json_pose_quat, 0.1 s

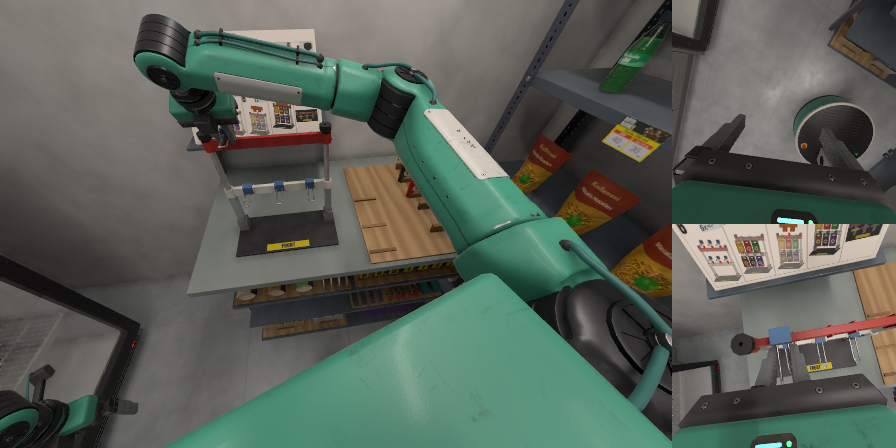R 699 -14 1220, 47 -15 -87, -30 -96 0, 19. L 343 439 823, 0 0 -100, 0 -100 0, 110. Base. Head -26 49. Camera 126 -31 1488, 59 -29 -75, -43 -90 0
{"right": {"position": [0.699, -0.014, 1.220], "rotation": [0.040, 0.956, -0.144, 0.253], "gripper": 0.019}, "left": {"position": [0.343, 0.439, 0.823], "rotation": [0.000, -1.000, -0.001, 0.001], "gripper": 0.110}, "base": [0.000, 0.000, 0.000], "head": [-0.447, 0.850]}

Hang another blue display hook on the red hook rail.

{"right": {"position": [0.699, -0.013, 1.214], "gripper": 0.000}, "left": {"rotation": [0.001, -1.000, -0.001, 0.001]}, "head": [-0.445, 0.852]}
